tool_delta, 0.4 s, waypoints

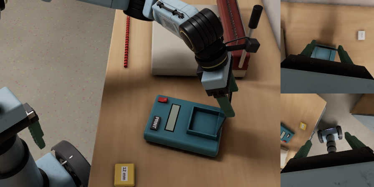R -218 458 259, 0 100 0, -74 0 -68, 110. L 213 602 509, 45 88 -14, -28 -1 -96, 73. Camera 763, -1 75 66, 100 1 0

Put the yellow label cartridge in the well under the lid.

R500500500 L479519479502497497507
